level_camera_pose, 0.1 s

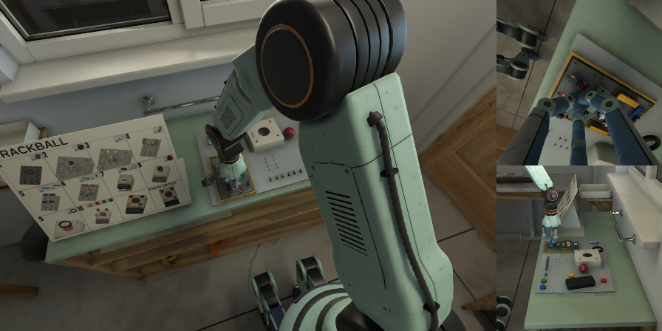R -53 658 360, 0 100 0, -29 0 96, 0, tips 0 -7 147, 5 1 145, -5 1 145. Base. Head -17 57. Camera 698, 0 84 54, 100 0 0
R487664340500600500471500596000t500500500i500500500m500500500 B500500500 E500500

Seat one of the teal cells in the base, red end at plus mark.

R487663340501600500471501596062t500537470i460478456m540478456
